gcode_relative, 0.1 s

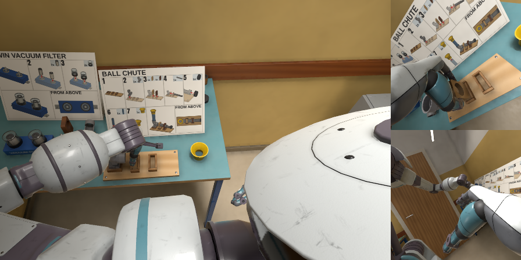R 184 -75 999, -52 79 -32, 70 61 37, 119, tips 21 -14 152, 30 130 154, 6 130 154. L 509 299 892, -15 18 -97, -99 1 15, 36, tips 21 -17 153, 22 -91 155, 8 -56 79. Base. Camera -41 171 1803, 57 -11 -81, -12 -99 5

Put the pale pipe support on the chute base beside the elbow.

T2 G91 G1 X0.0 Y0.1 Z-1.8 A0.0 B0.0 C0.0 S20.0
